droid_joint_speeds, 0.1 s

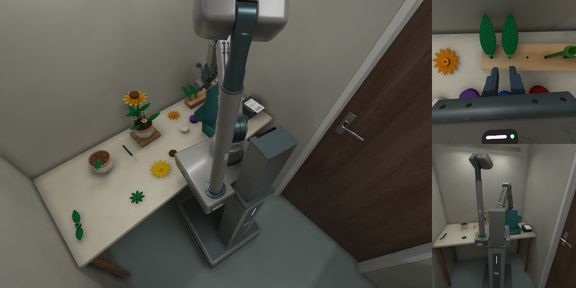R joints 20 37 -3 117 73 17 -106, 564 -141 134, 41 11 -90, 26 -96 0, 18. Torso joints 601. Base. Camera -379 415 1019, 48 -38 -79, -54 -84 8

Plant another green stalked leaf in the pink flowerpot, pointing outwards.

[0.01, 0.21, 0.06, -0.13, 0.17, -0.18, 0.03, 0.84, 0.000, 0.000, 0.000, 0.00]
